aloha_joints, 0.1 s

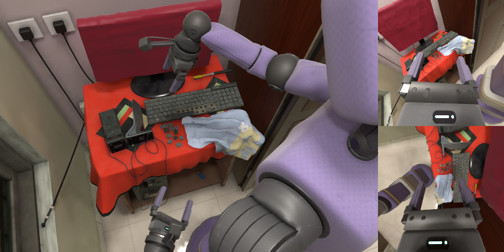R joints 49 11 -32 71 44 -91 146, 449 -48 1114, 17 33 -93, 89 -46 0, 68. L joints -22 4 27 87 98 -87 43, 213 142 1016, 50 -85 -13, -81 -41 -42, 68. Torso joints 590. Camera 49 264 1786, 34 -33 -88, -67 -74 2
[-0.383, 0.069, 0.477, 1.511, 1.708, -1.512, 0.755, 1.00, 0.855, 0.184, -0.554, 1.232, 0.772, -1.581, 2.551, 1.00, 0.590]

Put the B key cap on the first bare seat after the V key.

[-0.394, 0.075, 0.469, 1.540, 1.720, -1.501, 0.771, 1.00, 0.854, 0.168, -0.522, 1.246, 0.746, -1.610, 2.546, 1.00, 0.568]
